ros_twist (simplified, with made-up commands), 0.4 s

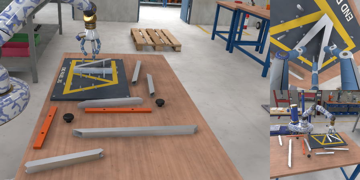R 630 -41 114, 9 2 -100, 57 82 7, 56, tips 0 -36 146, 31 18 146, -31 18 147. Base. Camera -504 -1075 604, 76 49 -42, 56 -82 6

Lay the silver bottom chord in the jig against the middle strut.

twist: {linear: {x: -0.113, y: -0.186, z: 0.001}, angular: {x: 0.24, y: -0.24, z: -1.63}}
gripper: {position: 0.056}
thumb: {thumb_x: 0.000, thumb_y: 0.000, thumb_z: 0.000}
index: {index_x: 0.000, index_y: 0.000, index_z: 0.000}
middle: {middle_x: 0.000, middle_y: 0.000, middle_z: 0.000}
cmd_vel: {linear: {x: 0.000, y: 0.000}, angular: {z: 0.000}}
